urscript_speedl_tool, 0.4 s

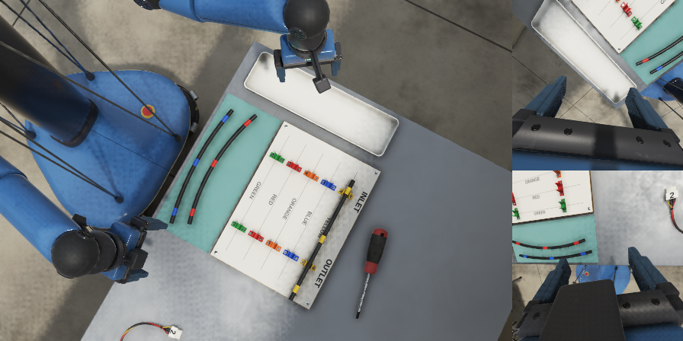R -231 1144 48, 35 93 8, -39 22 -90, 94. L 84 1097 398, 8 99 -7, -99 7 -10, 94. Base. Camera 2153, -2 98 18, 100 2 0

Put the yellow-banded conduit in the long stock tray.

speedl(in_tool([0.000, 0.000, 0.001, 0.00, 0.00, 0.00]), a=5) # right
rq_move(0) # right
speedl(in_tool([0.000, 0.000, 0.001, 0.00, 0.00, 0.00]), a=5) # left
rq_move(0) # left
set_base([0.014, -0.004, -0.040])
